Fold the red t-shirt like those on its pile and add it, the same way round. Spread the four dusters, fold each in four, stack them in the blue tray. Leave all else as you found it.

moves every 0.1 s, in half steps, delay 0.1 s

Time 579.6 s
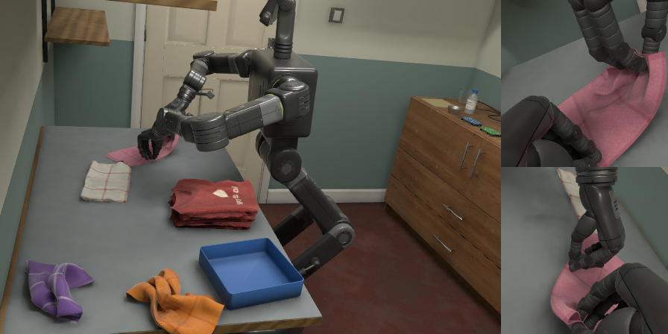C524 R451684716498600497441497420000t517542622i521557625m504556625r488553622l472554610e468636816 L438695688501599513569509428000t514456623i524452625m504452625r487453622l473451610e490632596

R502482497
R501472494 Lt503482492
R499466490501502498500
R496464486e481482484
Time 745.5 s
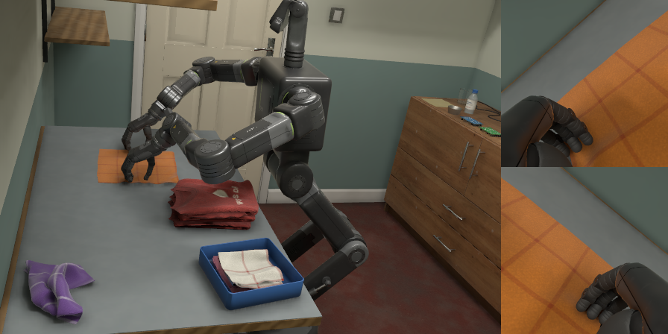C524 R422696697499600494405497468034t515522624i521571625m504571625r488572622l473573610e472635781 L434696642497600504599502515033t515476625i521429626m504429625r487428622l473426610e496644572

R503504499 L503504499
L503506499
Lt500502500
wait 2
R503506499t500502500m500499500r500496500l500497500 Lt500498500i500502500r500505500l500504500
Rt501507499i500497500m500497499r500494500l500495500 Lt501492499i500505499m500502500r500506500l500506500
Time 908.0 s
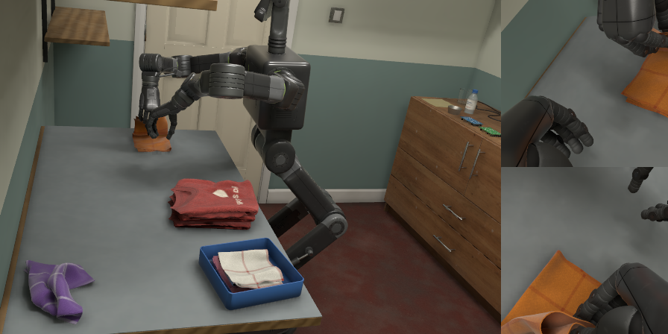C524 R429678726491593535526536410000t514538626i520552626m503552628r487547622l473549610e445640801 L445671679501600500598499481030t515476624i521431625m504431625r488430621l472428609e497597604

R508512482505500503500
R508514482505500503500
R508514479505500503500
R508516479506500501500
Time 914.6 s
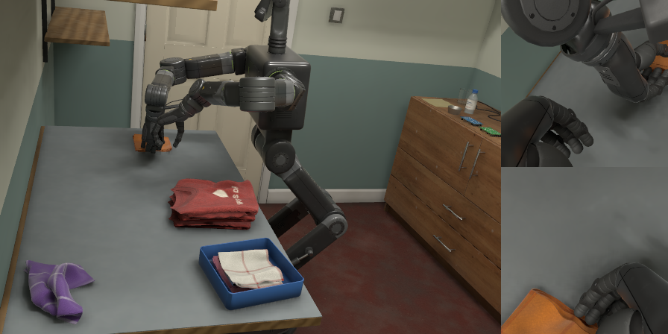C524 R436687703480565574517576437020t515529624i521564625m504564625r487565621l473566609e441632759 L454670661500600500598500481030t515476624i521431625m504431625r488430621l472428609e519600592

R502450504480510495500
R501454505479512497500
R499462509478514498500
R499466518478518498500
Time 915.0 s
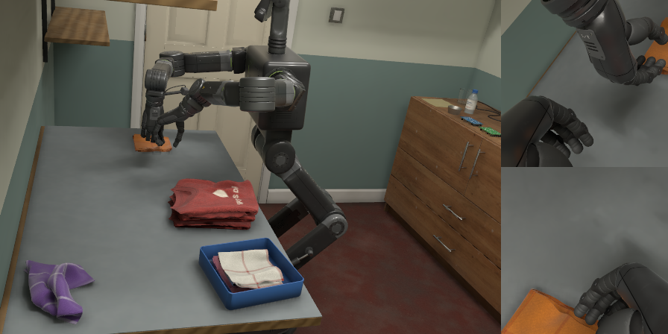C524 R436678704487576564513565426020t515529624i521564625m504564625r487565621l473566609e439629767 L454670661500600500598500481030t515476624i521431625m504431625r488430621l472428609e519600592

R499468530479522499500
R498470543479522499500
R495470555477524500500
R493474563477524500500
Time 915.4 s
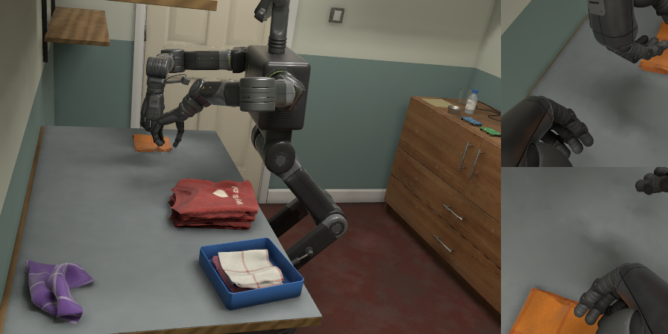C524 R436673711496585553501553415020t515529624i521564625m504564625r487565621l473566609e438629782 L454670661500600500598500481030t515476624i521431625m504431625r488430621l472428609e519600592

R492476572477526500500
R492480577478526498500
R491480578477526500500
R491484578477526500500
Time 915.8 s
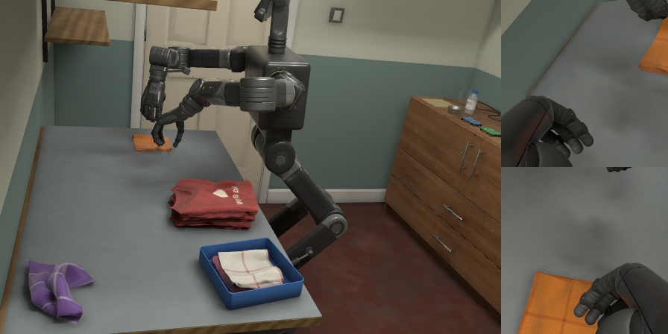C524 R435669723504592540486540409020t515529624i521564625m504564625r487565621l473566609e442630799 L454670661500600500598500481030t515476624i521431625m504431625r488430621l472428609e519600592

R490486576478526501500
R491490574481528505500
R490490571484530507500
R490492571486530508500
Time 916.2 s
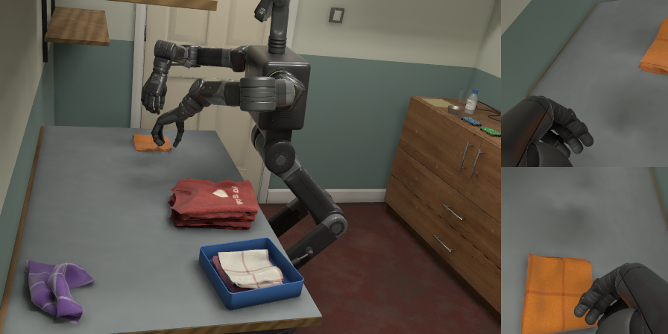C524 R433667739507597523465524409020t515529624i521564625m504564625r487565621l473566609e454631824 L454670661500600500598500481030t515476624i521431625m504431625r488430621l472428609e519600592

R490492571486528508500
R489492570486528508500
R489492570488526509500
R488494567489526507500
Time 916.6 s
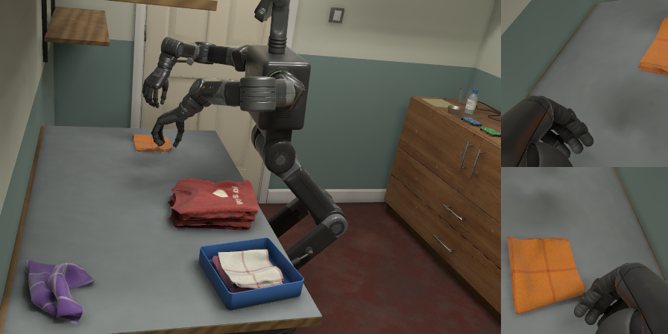C524 R430666753505599512447513416020t515529624i521564625m504564625r487565621l473566609e468629839 L454670661500600500598500481030t515476624i521431625m504431625r488430621l472428609e519600592

R489496566489524507500
R489496561490522506500
R490498557490520506500
R490498552490520506500
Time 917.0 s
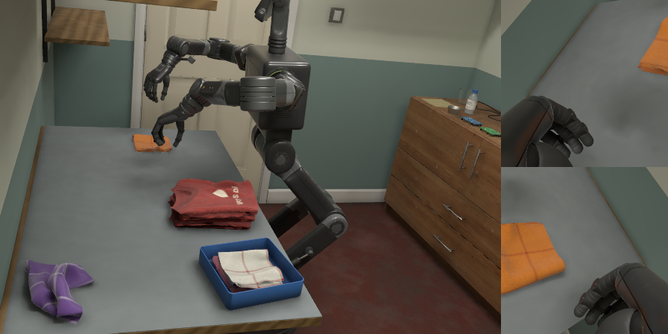C524 R428665766502600504434504425020t515529625i521564625m504564625r487565621l473566609e482624849 L454670661500600500598500481030t515476624i521431625m504431625r488430621l472428609e519600592

R492498544491516504500
R495498527496510502500
hold
hold
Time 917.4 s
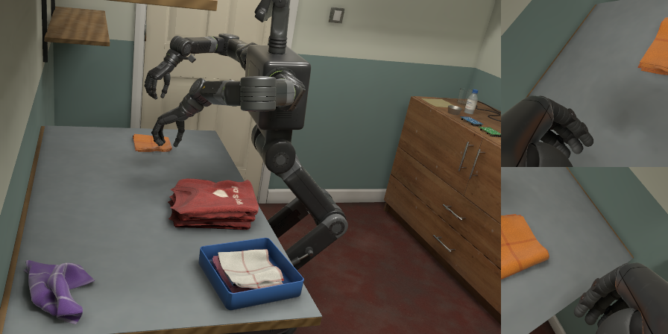C524 R427665772499600500428500431020t515529625i521564625m504564625r487565621l473566609e489620853 L454670662500600500598500481030t515476624i521431625m504431625r488430621l472428609e519600592

hold
hold
hold
R499498497
hold
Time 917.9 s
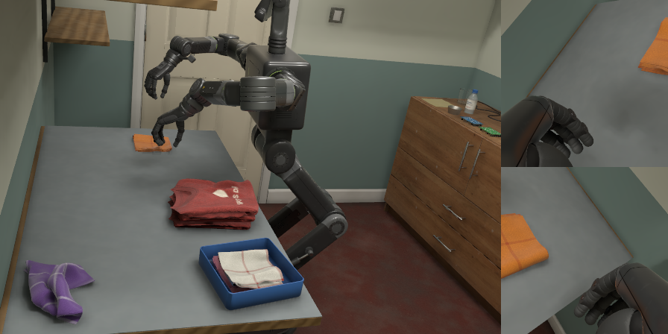C524 R427665772500600500428500431020t515529625i521564625m504564625r487565621l473566609e489620853 L454670662500600500598500481030t515476624i521431625m504431625r488430621l472428609e519600592

R499500497
hold
hold
hold
L499502509499500502500t500501500m500499500l500499500
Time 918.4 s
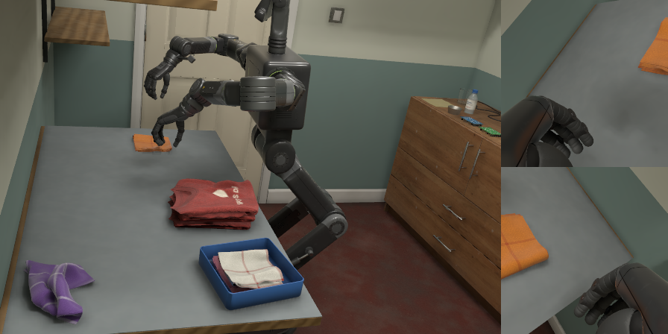C524 R427665772500600500428500431020t515529625i521564625m504564625r487565621l473566609e489620852 L454670662500600500598500481030t515476624i521431625m504431625r488430621l472428609e519600592

L498504522501498503500
L497506533501496503500
L497506536501496503500
L498508538501496503500
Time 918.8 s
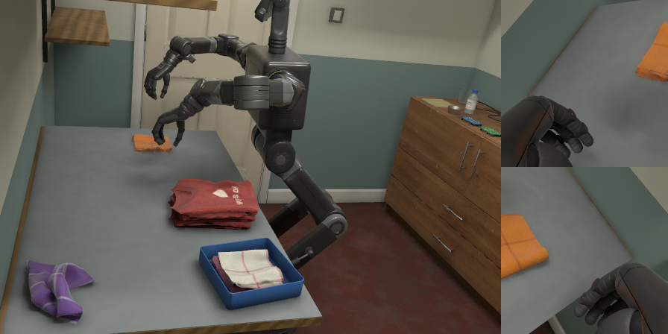C524 R427665772500600500428500431020t515529625i521564625m504564625r487565621l473566609e489620852 L453671667498600500599502483031t515476624i521431625m504430625r488430621l472428609e512600595

L496506542500494504500
L497508545500494504500e443500529
L496510546502494504500e444502532
L495510548502494504500e442506535
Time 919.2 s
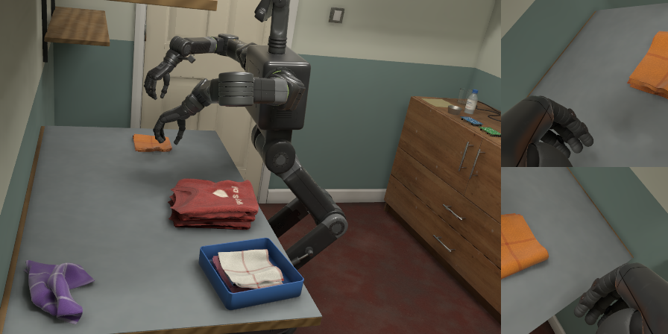C524 R427665772500600500428500431020t515529625i521564625m504564625r487565621l473566609e489620852 L453673675496600500599504486031t515476624i521431625m504430625r488430621l472428609e504601599

L495510548500494504500e440508543
L496512551500494504500e439512545
L494512553501492505500e439512552
L494512553501492505500e440516558
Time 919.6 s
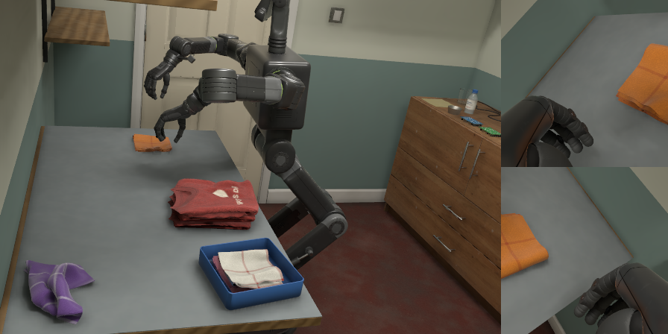C524 R426665772500600500428500431020t515529625i521564625m504564625r487565621l473566609e489620852 L451676687493600500599507492031t515476624i521431625m504430625r488430621l472428609e489603610

L495512555500492504500
L495514555501494503500
L493510554501494505500
L492512556501490505500
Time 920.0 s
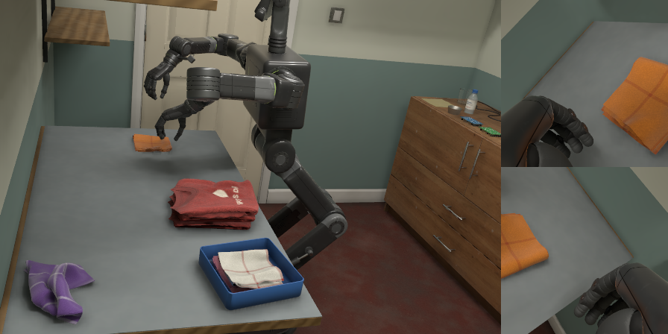C524 R426665772500600500428500431020t515529625i521564625m504564625r487565621l473566609e489620852 L450679699490599500599510497031t515476624i521431625m504430625r488430621l472428609e478607622

L492510560500488504500e450516580
L491510567500490504500
L491510567499490506500
L491508567499490506500
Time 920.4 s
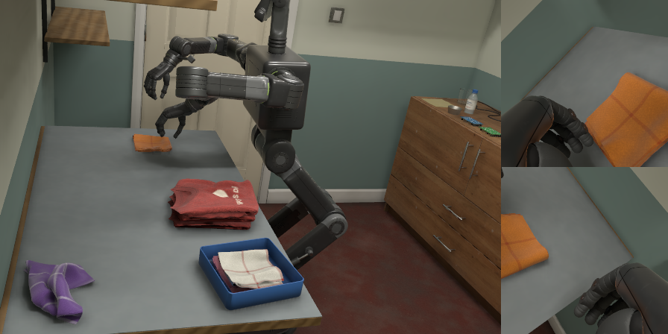C524 R426666772500600500428500431020t515529624i521564625m504564625r487565621l473566609e488620852 L448681710487599499599513503031t515476624i521431625m504430625r488430621l472428609e471610634

L491508562501490505500e474520580
L492510553501490505500e481516572
L493512543500490504500
L497512533500490504500
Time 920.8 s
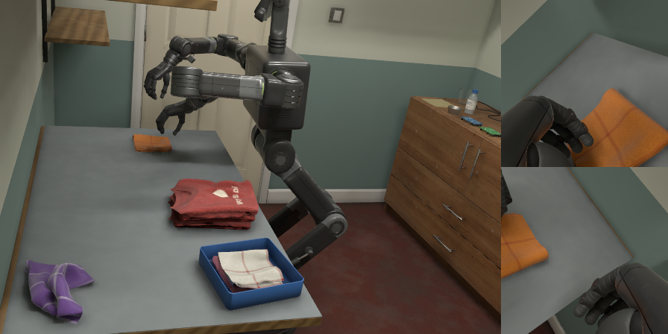C524 R426665772500600500428500431020t515529624i521564625m504564625r487565621l473566609e488620852 L445683723483599498598517511031t515476624i521431625m504430625r488430621l472428609e465615653

L498514522500492504500e495538532
L498518511500494504500e499542518
L501522503e501542505
L501528498e504546500
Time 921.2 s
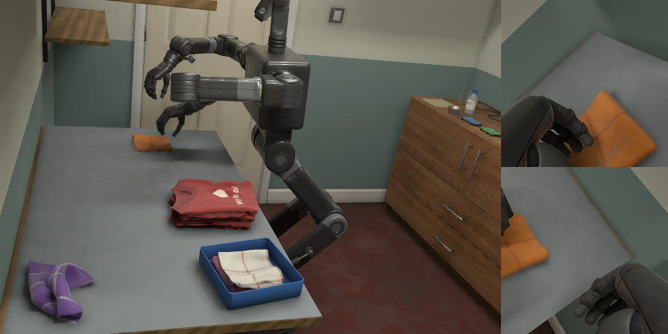C524 R426665772500600500428500431020t515529625i521564625m504564625r487565621l473566609e488620852 L445687727481598497597520516031t515476624i521431625m504430625r488430621l472428609e464623657

L501530498e506550497
L501520498e505536499
hold
hold
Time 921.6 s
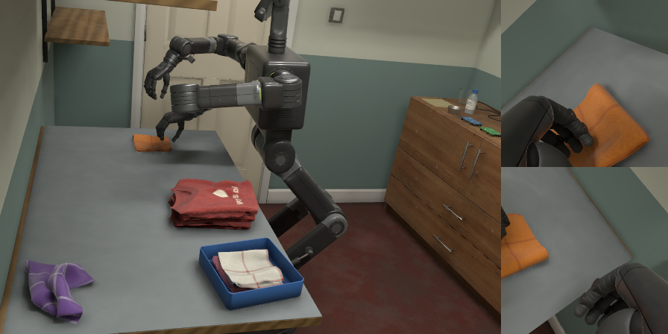C524 R426665772500600500428500431020t515529625i521564625m504564625r487565621l473566609e488620852 L445691727481598496597520516031t515476624i521431625m504430625r488430621l472428609e465630656

hold
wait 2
L503500495
hold
L502498497
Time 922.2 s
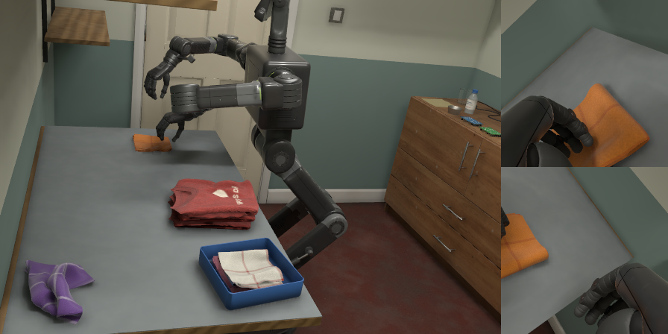C524 R426665772500600500428500431020t515529625i521564625m504564625r487565621l473566609e488620852 L445692726481598497597520516031t515476624i521431625m504430625r488430621l472428609e465630656

hold
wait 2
L500504500
L500508500e503522502
L502510501e505530499
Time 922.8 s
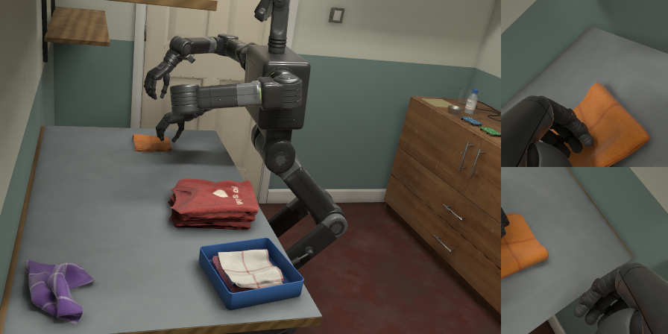C524 R426665772500600500428500431020t515529625i521564625m504564625r487565621l473566609e488620852 L445692726481598497597520516031t515476624i521431625m504430625r488430621l472428609e465630656

L500508500e505528499
L500504500e503516502
L501502498500498500500
hold
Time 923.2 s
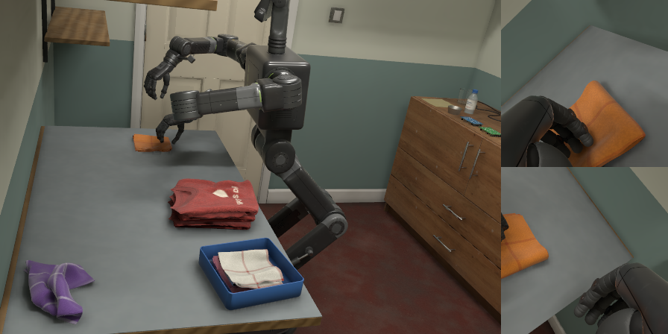C524 R426665772500600500428500431020t515529624i521564625m504564625r487565621l473566609e488621852 L445694727481598497597519516031t515476624i521431625m504430625r488430621l472428609e466635656

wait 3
L501500498
L501502498
L499504497
L499504497
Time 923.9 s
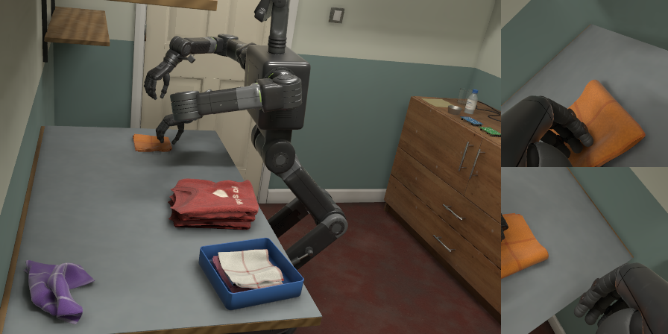C524 R426665772500600500428500431020t515529625i521564625m504564625r487565621l473566609e488621852 L445694727481598496597519517031t515476624i521431625m504430625r488430621l472428609e467636656

L499504497
L501504498
hold
R501498498
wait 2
Lt500498500i500501500r500501500l500501500
L498502496t501494499i500503500m500501500
L497502498499500502500t501487497i500506498m500503499r500502500l500502500
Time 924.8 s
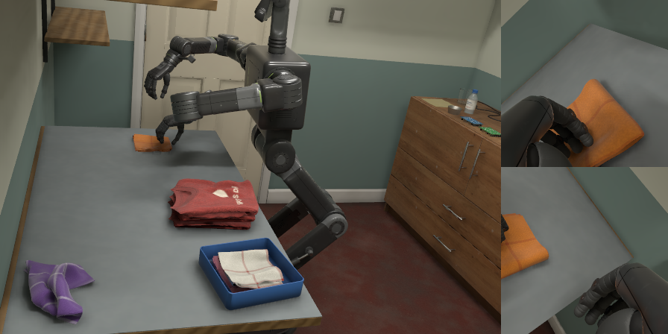C524 R427665772500600500428500431020t515529625i521564625m504564625r487565621l473566609e488621852 L445695727481598497597519517030t515476624i521431625m504430625r488430621l472428609e467636656

L495502497t502479494i500510497m500505498
L497500498501500503500t501484496i500508498m500505499r500506500l500506500
L499500497501500503500t501487495i500508498m500505499
L499500497t501491497i500506499m500505500r500505500l500506500
